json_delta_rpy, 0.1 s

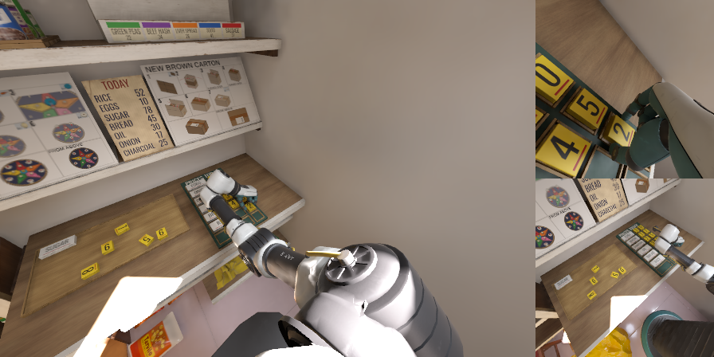R 504 -396 29, -17 1 -98, -12 -99 2, 22, tips 15 21 124, 15 73 126, 7 45 63, -10 43 56, -22 42 51. Base. Head -45 40. Camera 52 -64 660, 54 -54 -65, -71 -71 0

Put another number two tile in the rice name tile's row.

{"arm": {"position": {"x": 0.2, "y": -0.4, "z": 4.3}, "grip": 0.27}}
